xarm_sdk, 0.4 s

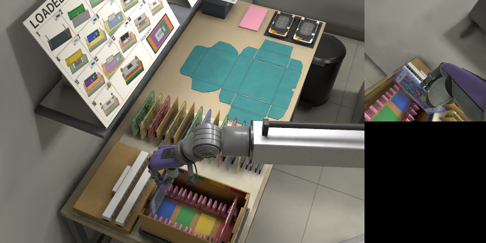R 745 505 183, 0 0 -100, 90 43 0, 4, tips 16 39 121, 23 60 122, 6 57 123, -8 29 64, -17 31 57. Base. Camera 292 946 1205, 42 -48 -77, -76 -65 0
arm.set_servo_cartesian([745.1, 505.0, 182.9, -179.8, -0.2, 115.6])
arm.set_gripper_position(36)
arm.move_thumb(15.8, 39.5, 121.5)
arm.move_index(23.2, 59.8, 122.1)
arm.move_middle(6.2, 56.9, 122.7)
arm.move_ring(-7.5, 28.5, 64.4)
arm.move_little(-16.9, 30.9, 56.8)
base.move(0.0, 0.0, 0.0)

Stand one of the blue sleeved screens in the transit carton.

arm.set_servo_cartesian([744.5, 505.1, 136.3, -179.9, -0.2, 115.5])
arm.set_gripper_position(0)
arm.move_thumb(15.1, 48.6, 118.2)
arm.move_index(22.3, 56.3, 121.4)
arm.move_middle(5.8, 49.7, 119.2)
arm.move_ring(-7.8, 28.3, 63.4)
arm.move_little(-16.3, 30.4, 58.3)
base.move(-0.1, -0.1, 0.0)
